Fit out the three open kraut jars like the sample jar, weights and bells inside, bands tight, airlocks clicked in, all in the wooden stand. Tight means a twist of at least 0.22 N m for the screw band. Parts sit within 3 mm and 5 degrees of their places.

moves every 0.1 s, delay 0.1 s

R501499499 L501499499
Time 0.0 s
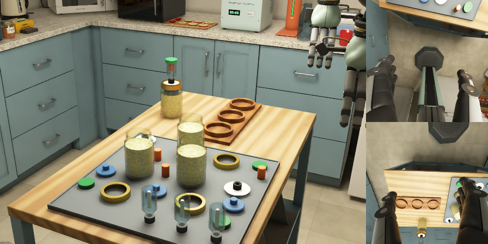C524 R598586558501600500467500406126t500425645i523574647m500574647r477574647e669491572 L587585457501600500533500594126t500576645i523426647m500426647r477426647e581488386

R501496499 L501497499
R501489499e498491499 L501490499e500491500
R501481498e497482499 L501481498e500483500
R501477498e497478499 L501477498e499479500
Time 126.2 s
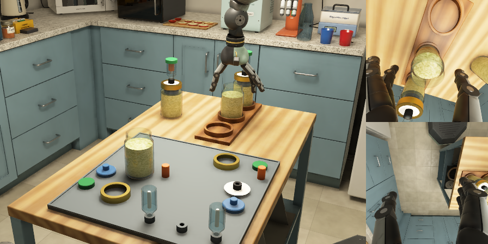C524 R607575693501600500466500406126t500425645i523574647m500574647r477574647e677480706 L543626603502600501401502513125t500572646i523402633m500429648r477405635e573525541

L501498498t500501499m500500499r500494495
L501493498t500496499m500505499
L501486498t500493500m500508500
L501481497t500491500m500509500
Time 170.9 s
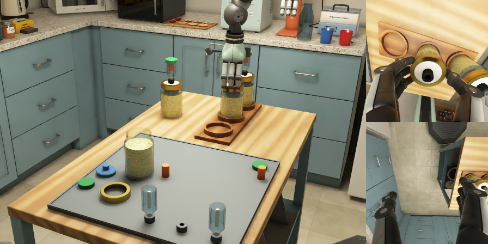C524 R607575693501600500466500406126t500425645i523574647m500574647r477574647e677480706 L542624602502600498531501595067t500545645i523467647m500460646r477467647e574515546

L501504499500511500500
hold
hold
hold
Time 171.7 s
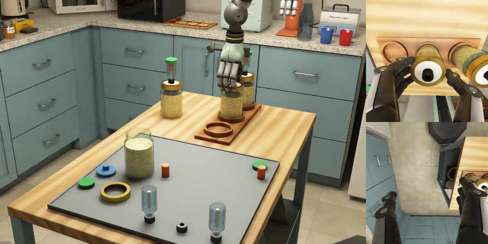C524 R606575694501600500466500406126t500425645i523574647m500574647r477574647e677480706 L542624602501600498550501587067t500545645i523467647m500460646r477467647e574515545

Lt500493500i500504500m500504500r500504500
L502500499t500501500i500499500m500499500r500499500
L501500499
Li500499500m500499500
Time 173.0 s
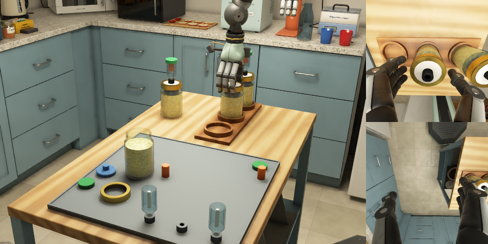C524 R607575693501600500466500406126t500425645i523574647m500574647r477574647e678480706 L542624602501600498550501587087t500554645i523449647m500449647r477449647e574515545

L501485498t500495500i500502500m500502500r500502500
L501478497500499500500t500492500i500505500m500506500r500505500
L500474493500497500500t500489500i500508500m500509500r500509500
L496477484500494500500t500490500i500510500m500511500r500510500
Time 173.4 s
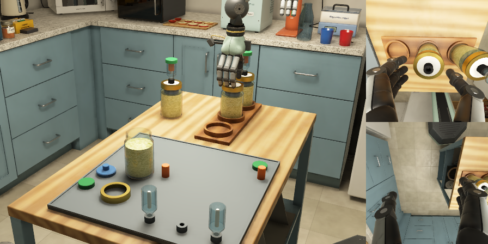C524 R607575693501600500466500406126t500425645i523574647m500574647r477574647e678480706 L542617602501600498549501587078t500549645i523452647m500453647r477452647e575511544

L492482472500491500500i500511500m500511500r500511500
L489486460501488501500t500495500i500512500m500511500r500511500
L488488452501486501500t500495500i500505500m500505500r500505500
L487489447501485501500i500505500m500505500r500505500
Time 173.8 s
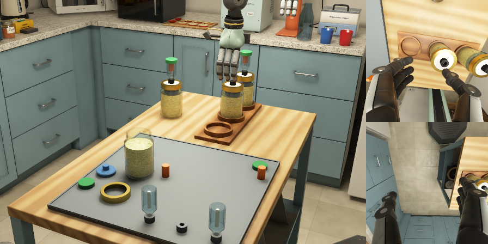C524 R607575694501600500466500406126t500425645i523574647m500574647r477574647e677480706 L538609589500600499535501594057t500541645i523465647m500466647r477465647e574506533

L487492446500484501500t500495500i500504500
L488494446500484501500t500495500r500503500
L488495447500484501500t500495500
L489496447500485501500i500502499m500502499r500503499
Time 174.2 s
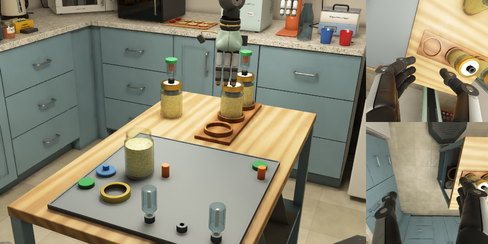C524 R607575693501600500466500406126t500425645i523574647m500574647r477574647e678480706 L532606566499600499512501599049t500536645i523469647m500469647r477468647e575505514

L490497447500485502500t500499500i500500499m500501500r500501500
L490498446500485502500t500499500m500499500
L491499445500484501500t500499500i500499500m500499500e510502471
L491499446499484501500
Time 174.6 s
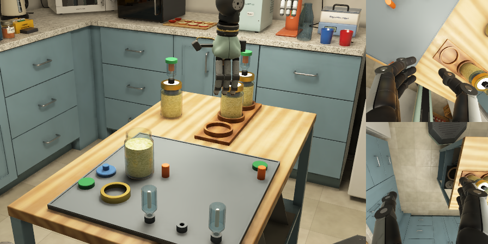C524 R607575693501600500466500406126t500425645i523574647m500574647r477574647e677480706 L527605543497600499489500599047t500534645i523469646m500469647r477469647e579506497

L492499448499485501500
L493501447499485502500
L493501446500485502500
L494502445500484501500
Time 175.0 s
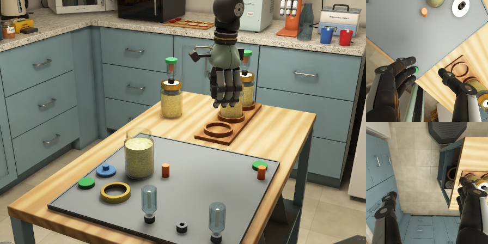C524 R607575693501600500466500406126t500425645i523574647m500574647r477574647e677480706 L523606523495600498469501595046t500533645i523469646m500469646r477469647e584508485

L495502447499484501500
L495504446499484501500
L496504448499485502500
L497505448499485501500
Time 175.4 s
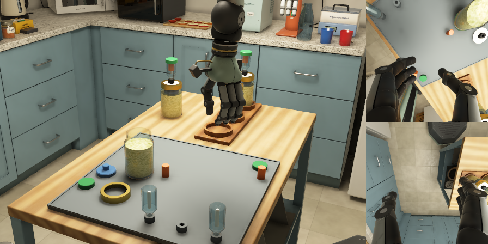C524 R607575693501600500466500406126t500425645i523574647m500574647r477574647e677480706 L520607496495600496445500584046t500533645i523469646m500469646r477469647e590511475

L497506448499485501500
L498508447499484501500
L498509448498485501500
L499510447498484501500e499517498
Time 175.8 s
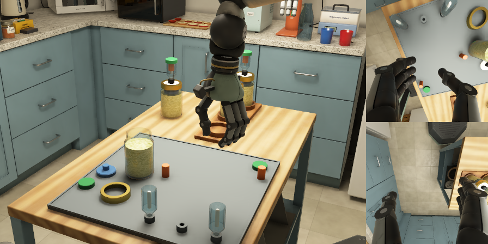C524 R606575693501600500466500406126t500425645i523574647m500574647r477574647e677480706 L518611473495600493427501569046t500533645i523469646m500469646r477469647e592515470

L500512449499484502500e496518502
L501516449499484501500
L500518454498486501500
L501521463498488501500
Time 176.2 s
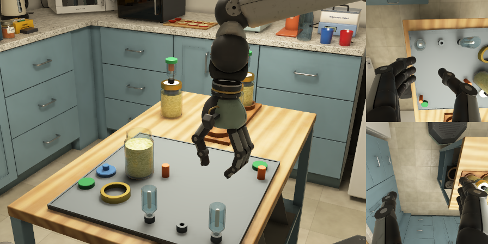C524 R607574693501600500466500406126t500425645i523574647m500574647r477574647e677480706 L518617450496599491413501550046t500533645i523469646m500469646r477469647e591522471

L501521475499490501500
L501519487499493501500
L501513497499497501500e494516509
L502505501
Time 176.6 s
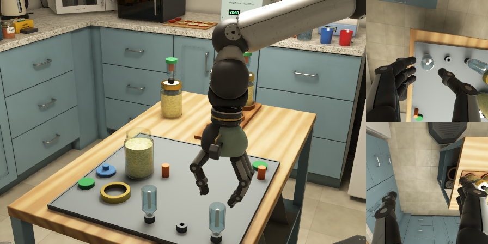C524 R606575693501600500466500406126t500425645i523574647m500574647r477574647e677480706 L517626440496599489408501538046t500533645i523469646m500469646r477469647e587530476

L503500501
hold
hold
hold
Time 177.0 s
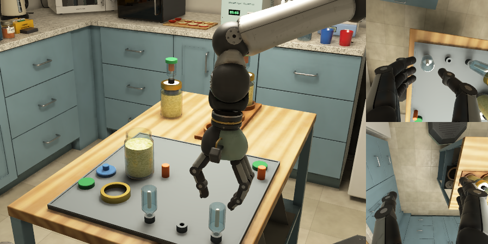C524 R607575693501600500466500406126t500425645i523574647m500574647r477574647e677480706 L518627440496599488408501538046t500533645i523469646m500469646r477469647e587532476

L502499501
L503498502
L503498503
hold
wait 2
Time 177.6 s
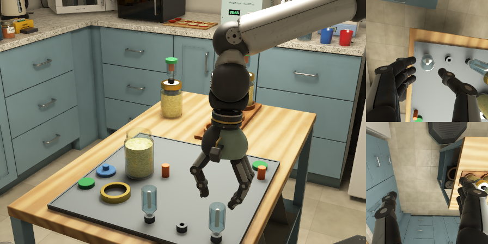C524 R606575693501600500466500406126t500425645i523574647m500574647r477574647e677480706 L518627441496599488408501538046t500533645i523469646m500469646r477469647e587532476

L502502501500499500500
L502506501
L502510501
L502513501t500498500i500501500m500501500r500502500
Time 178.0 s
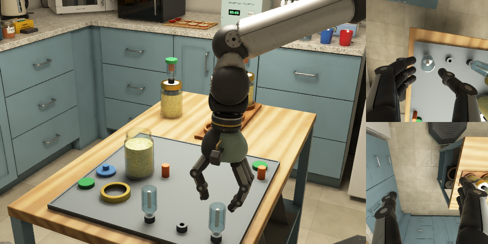C524 R606575693501600500466500406126t500425645i523574647m500574647r477574647e677480706 L518629441496599488407501537046t500533645i523469646m500469646r477469647e587533477

L502514501t500495500i500504500m500505500r500506500
L502512501t500495500
L501507501t500495500i500504500m500505500r500506500
L502503501t500495500i500504500m500505500r500506500
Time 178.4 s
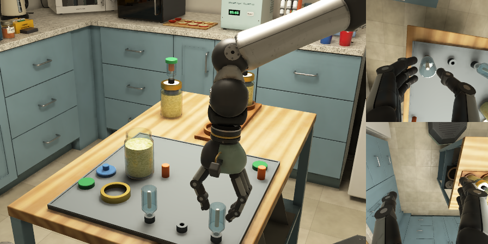C524 R606575693501600500466500406126t500425645i523574647m500574647r477574647e677480706 L518636441496599488407501537038t500529645i523472646m500473646r477474647e586537479

Lt500495500i500504500m500505500r500506500
Lt500495500i500504500m500505500r500506500
Lt500495500i500504500m500505500r500506500
L502499501t500499500i500504501m500499500r500506500
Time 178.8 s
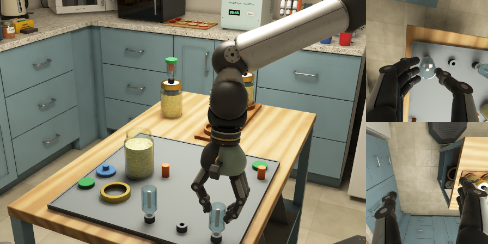C524 R606575693501600500466500406126t500425645i523574647m500574647r477574647e677480706 L518636441496599488407501537029t500524645i523477646m500477647r477481647e585538479

Li500504501r500506500
Lt500501499i500505500r500506499
Li500506500m500501500r500506500
Li500506500m500501500r500505500
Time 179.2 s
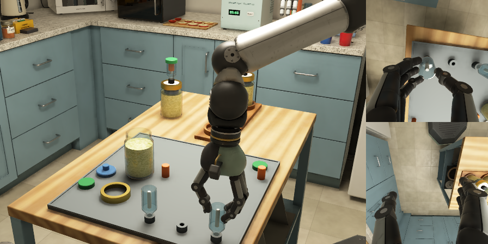C524 R606575693501600500466500406126t500425645i523574647m500574647r477574647e677480706 L518636441496599488407501537030t500524645i523481647m500476647r477487647e585538480

Li500501500r500505500
Li500499499r500506500
Lt500491498i500506498m500504499r500504498
Lt500483494i500511496m500509497r500506496
